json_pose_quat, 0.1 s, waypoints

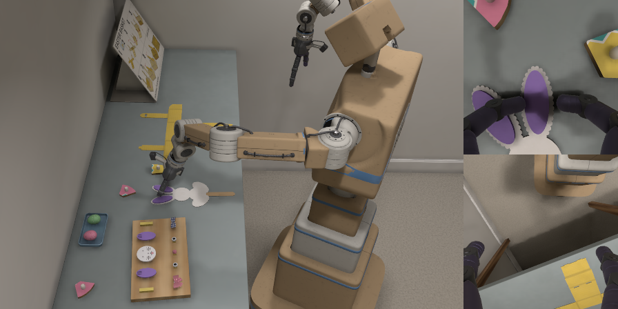R 288 -193 266, 0 0 -100, 0 100 0, 126, tips 0 -74 146, 0 74 147. L 564 326 4, 33 7 -94, 20 -98 0, 32, tips 0 25 130, 0 -24 131. Base. Camera -147 1374 1327, 29 -67 -68, -90 -43 4
{"right": {"position": [0.288, -0.193, 0.266], "rotation": [0.001, 0.000, -1.000, 0.000], "gripper": 0.126, "thumb": [0.000, -0.074, 0.146], "index": [0.000, 0.074, 0.147]}, "left": {"position": [0.564, 0.326, 0.004], "rotation": [0.018, -0.980, -0.099, -0.172], "gripper": 0.032, "thumb": [0.000, 0.025, 0.130], "index": [0.000, -0.024, 0.131]}, "base": [0.000, 0.000, 0.000]}

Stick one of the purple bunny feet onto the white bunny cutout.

{"right": {"position": [0.288, -0.192, 0.266], "rotation": [0.001, 0.000, -1.000, -0.001]}, "left": {"position": [0.564, 0.324, 0.004], "index": [0.000, -0.024, 0.130]}}
